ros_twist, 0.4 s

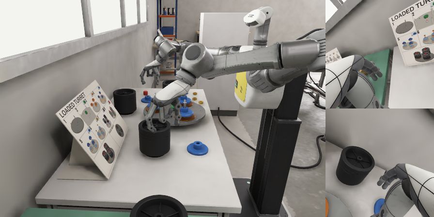R 628 -170 167, 0 0 -100, 97 -26 0, 71, tips 12 7 134, 26 95 136, 7 95 135, -11 44 71. L 502 550 234, 0 0 -100, -84 -54 0, 71, tips 12 -8 134, 26 -94 135, 7 -94 136, -11 -44 71. Base. Camera 466 1233 568, 6 -92 -38, -100 -6 0

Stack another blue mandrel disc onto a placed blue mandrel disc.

right_twist: {linear: {x: 0.058, y: -0.199, z: -0.080}, angular: {x: 0.01, y: 0.02, z: -0.37}}
right_gripper: {position: 0.072}
right_thumb: {thumb_x: 0.000, thumb_y: 0.000, thumb_z: 0.000}
right_index: {index_x: 0.000, index_y: 0.000, index_z: 0.000}
right_middle: {middle_x: 0.000, middle_y: 0.000, middle_z: 0.000}
right_ring: {ring_x: 0.000, ring_y: 0.000, ring_z: 0.000}
left_twist: {linear: {x: 0.000, y: 0.000, z: 0.000}, angular: {x: 0.00, y: 0.00, z: 0.00}}
left_gripper: {position: 0.071}
left_thumb: {thumb_x: 0.000, thumb_y: 0.000, thumb_z: 0.000}
left_index: {index_x: 0.000, index_y: 0.000, index_z: 0.000}
left_middle: {middle_x: 0.000, middle_y: 0.000, middle_z: 0.000}
left_ring: {ring_x: 0.000, ring_y: 0.000, ring_z: 0.000}
cmd_vel: {linear: {x: 0.000, y: 0.000}, angular: {z: 0.000}}
